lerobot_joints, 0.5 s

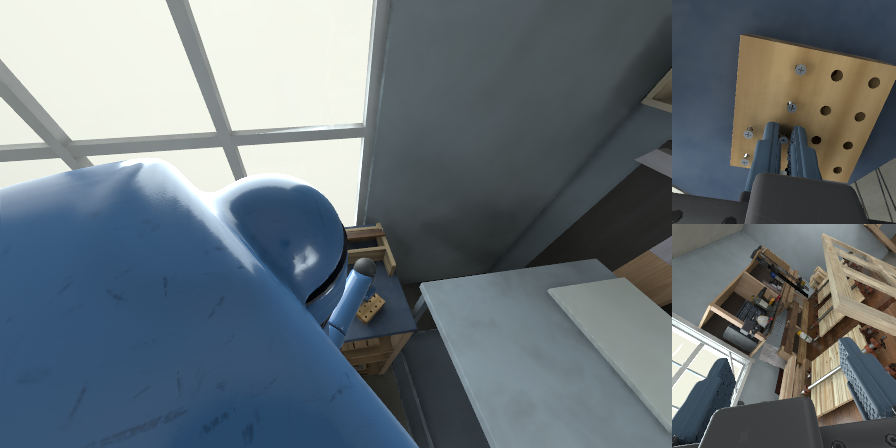R joints 72 60 125 -24 -96 41, 169 -760 1670, -9 -100 -1, -72 7 -69, 94. L joints 32 -6 100 0 -95 -17, 347 386 898, 0 0 -100, 27 -96 0, 11. Torso joints 835. Base. Head 62 46. Camera 68 71 1762, 33 61 -72, 88 -47 0
{"right_j1.pos": 71.5, "right_j2.pos": 60.5, "right_j3.pos": 125.0, "right_j4.pos": -23.5, "right_j5.pos": -95.5, "right_j6.pos": 41.3, "right_grip.pos": 100, "left_j1.pos": 32.5, "left_j2.pos": -6.2, "left_j3.pos": 100.5, "left_j4.pos": -0.1, "left_j5.pos": -94.5, "left_j6.pos": -16.6, "left_grip.pos": 12, "t1.pos": 835.3, "forward.pos": 0.0, "left.pos": 0.0, "turn_left.pos": 0.0, "pan.pos": 61.7, "tilt.pos": 46.0}

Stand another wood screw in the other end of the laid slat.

{"right_j1.pos": 71.6, "right_j2.pos": 60.5, "right_j3.pos": 125.0, "right_j4.pos": -23.5, "right_j5.pos": -95.5, "right_j6.pos": 41.3, "right_grip.pos": 100, "left_j1.pos": 32.6, "left_j2.pos": -6.3, "left_j3.pos": 102.4, "left_j4.pos": -0.1, "left_j5.pos": -96.3, "left_j6.pos": -16.7, "left_grip.pos": 8, "t1.pos": 835.3, "forward.pos": 0.0, "left.pos": -0.1, "turn_left.pos": 0.0, "pan.pos": 61.7, "tilt.pos": 46.0}
